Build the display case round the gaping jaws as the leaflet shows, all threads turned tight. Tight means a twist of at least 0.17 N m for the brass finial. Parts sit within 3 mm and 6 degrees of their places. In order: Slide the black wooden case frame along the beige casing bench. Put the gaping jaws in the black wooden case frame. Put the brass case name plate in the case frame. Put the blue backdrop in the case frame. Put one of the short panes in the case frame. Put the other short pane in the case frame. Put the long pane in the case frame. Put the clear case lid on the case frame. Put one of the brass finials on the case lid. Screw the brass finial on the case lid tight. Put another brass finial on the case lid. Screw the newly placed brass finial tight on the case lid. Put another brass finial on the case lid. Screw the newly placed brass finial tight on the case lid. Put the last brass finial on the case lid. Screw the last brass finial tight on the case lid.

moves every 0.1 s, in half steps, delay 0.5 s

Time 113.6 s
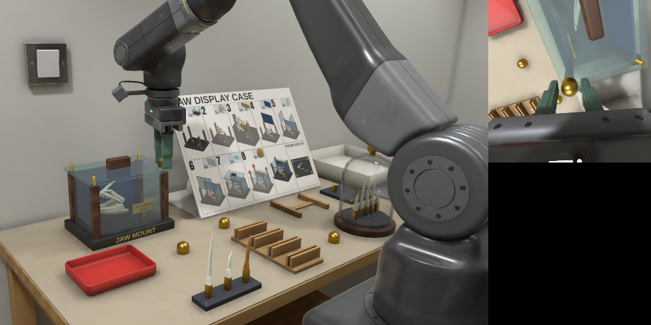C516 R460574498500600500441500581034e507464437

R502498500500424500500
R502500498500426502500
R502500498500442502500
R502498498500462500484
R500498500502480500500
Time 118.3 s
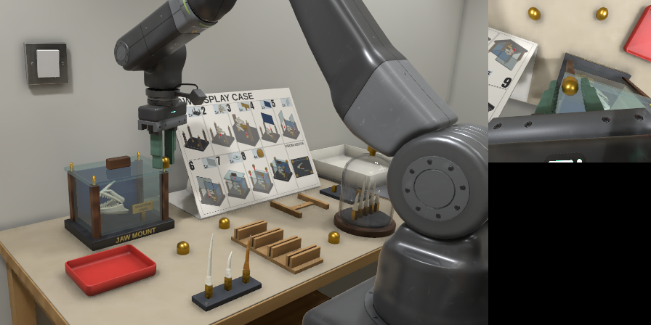C516 R460574498500600500458500409034e506464437

R500498498500396500500
R502498498500396502500
R502498498500396502500
R502498500500396500500
R500498498500396500500
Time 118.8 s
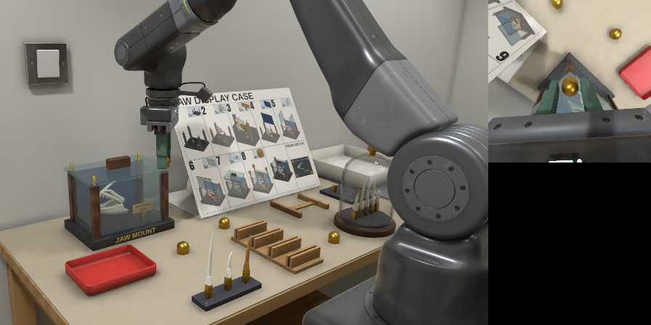C516 R460574498500600500519500402032e506464437

R500498498500396500500
R502498498500396500500
R502498500500396500500
R502498500500394500500
R502500498500394500500
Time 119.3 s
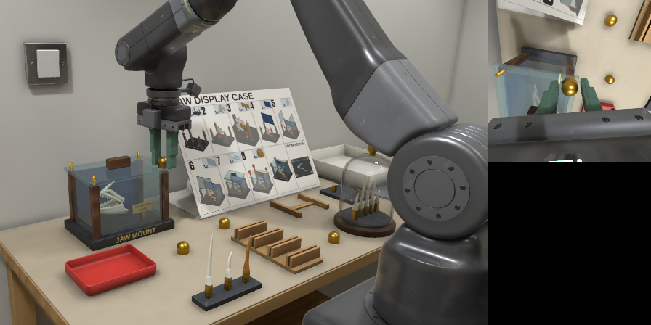C516 R460574498500600500593500462032e507464437

R502500498500396500500
R500498498500396500500
R500498498500396500500
R502498498500396500500
R502498500500396500500
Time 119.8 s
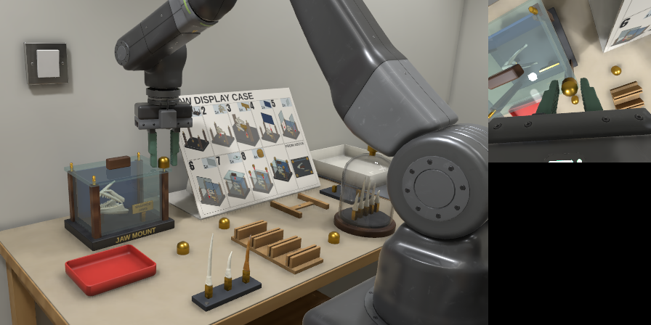C516 R460574498500600500582500557032e507464437

R502498500500396500500
R502500498500396500500
R502500498500396500500
R500498498500396500500
R500498498500402500486
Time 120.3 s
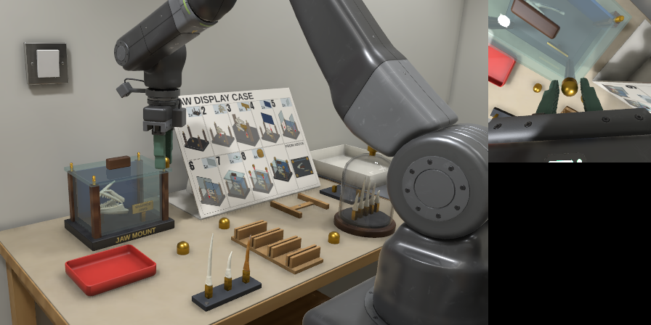C516 R460574498500600500497500600032e506464437

R502498498500440500500
R502498500500480502500
hold
R502498500502500500500
hold
